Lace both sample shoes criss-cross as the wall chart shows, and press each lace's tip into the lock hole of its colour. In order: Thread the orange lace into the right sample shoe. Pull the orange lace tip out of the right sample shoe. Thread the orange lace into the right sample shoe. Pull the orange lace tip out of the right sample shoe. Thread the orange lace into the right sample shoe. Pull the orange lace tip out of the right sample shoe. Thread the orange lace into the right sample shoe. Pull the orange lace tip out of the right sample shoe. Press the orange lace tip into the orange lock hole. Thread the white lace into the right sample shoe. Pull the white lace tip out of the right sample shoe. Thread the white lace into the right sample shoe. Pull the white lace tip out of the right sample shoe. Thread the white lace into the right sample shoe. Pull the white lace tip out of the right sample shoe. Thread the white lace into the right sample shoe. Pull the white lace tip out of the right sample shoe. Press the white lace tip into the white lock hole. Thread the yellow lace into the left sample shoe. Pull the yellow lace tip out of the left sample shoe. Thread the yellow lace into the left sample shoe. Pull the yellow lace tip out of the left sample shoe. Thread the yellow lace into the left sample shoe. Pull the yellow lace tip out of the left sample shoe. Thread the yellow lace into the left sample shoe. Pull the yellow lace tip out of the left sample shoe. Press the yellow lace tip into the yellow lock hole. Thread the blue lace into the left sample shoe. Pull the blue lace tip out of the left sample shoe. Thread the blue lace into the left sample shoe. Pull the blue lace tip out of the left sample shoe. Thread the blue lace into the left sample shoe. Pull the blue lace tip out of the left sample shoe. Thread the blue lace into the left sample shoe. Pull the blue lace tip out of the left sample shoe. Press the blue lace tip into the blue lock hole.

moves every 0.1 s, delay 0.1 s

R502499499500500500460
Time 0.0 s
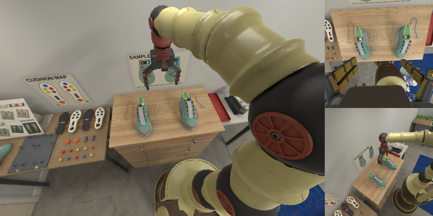C554 R496604364500600500599500517132e538524269

R494503501500500500460
R484509503500500500460
R471517506500501500500
R461524509
R455527511500501501500
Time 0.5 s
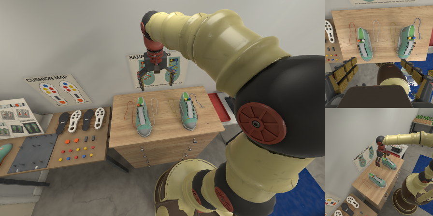C554 R485610367501600500599499516127e533525276

R453528511501501501460
R453528511501501502460
R452529510501501502460
R452529511500501502460
R451529511500501501460
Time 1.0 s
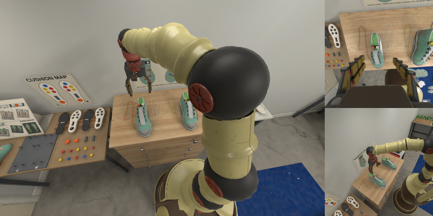C554 R460626373501600499599499513083e520532290

R453531512501501501460
R455535511501501501460
R461539509501501502460
R466544508501501502463
R471546506
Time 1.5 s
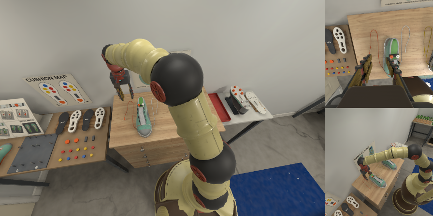C554 R438645378501600500599499512037e504543303

R475547505
R482543504
R490539502
R497532501
R501526499
